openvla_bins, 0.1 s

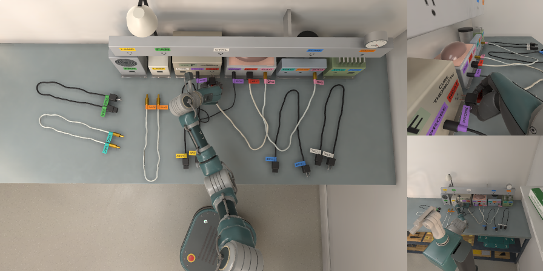R 36 -215 1275, 5 -52 85, 100 8 0, 10, tips 13 29 124, 15 63 125, 6 45 63, -10 43 56, -22 42 51. Base. Camera 2125, 0 -13 -99

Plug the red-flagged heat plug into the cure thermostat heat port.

128 127 128 128 128 128 0 130 129 128 128 128 128 128 128 128 128 128 128 128 128 128 128 128 128
